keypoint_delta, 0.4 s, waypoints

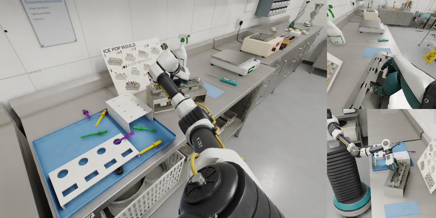R 88 424 783, -16 88 45, 95 1 32, 36, tips 15 12 124, 15 82 125, 7 44 74, -10 40 65, -22 39 58. Base. Head -57 38. Camera 1470, 1 63 78, 100 -2 0

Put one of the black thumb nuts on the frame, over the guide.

R478435476505497508494505489t500505500i500495500m500500500r500500500l501500501 B500500500
